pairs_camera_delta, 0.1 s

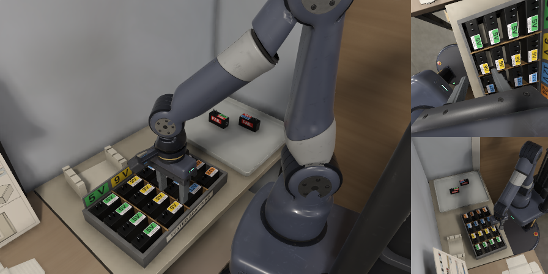R -79 133 747, -3 78 62, -80 -39 45, 57. Base. Camera 705, 3 -79 -62

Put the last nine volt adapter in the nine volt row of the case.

position x=+19 y=-12 z=-27 rotation rx=-0.1 ry=+0.2 rz=-0.2 grip=+23 | base forward=+0 left=+0 turn_left=+0.0
